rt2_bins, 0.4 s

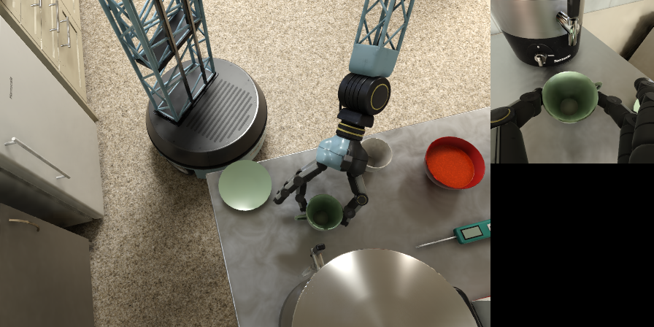R 715 -393 937, 16 -81 -57, -98 -19 0, 73, tips 0 -53 176, 30 104 172, 0 43 178, -30 104 172. Camera 697 -660 1749, -23 31 -92, 85 52 -4

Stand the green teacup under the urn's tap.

0 124 110 127 127 128 167 158 128 128 128 128 124 129 128 128 128 128 124 129
